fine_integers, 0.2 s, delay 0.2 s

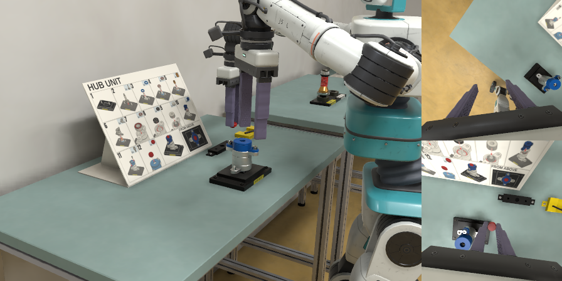R 459 -25 134, 1 0 -100, -31 -95 0, 24. L 337 368 238, 0 0 -100, 50 -86 0, 80. Base. Camera 182 1353 531, 23 -92 -31, -97 -25 2
45855,-2520,13391,-31008,4881,-122,2410,33706,36841,23810,30303,8182,29,8045,0,0,0

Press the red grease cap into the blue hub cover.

41552,6210,14647,-30959,4874,-53,9,33703,36846,23844,30292,8180,38,8045,3,-4,-5
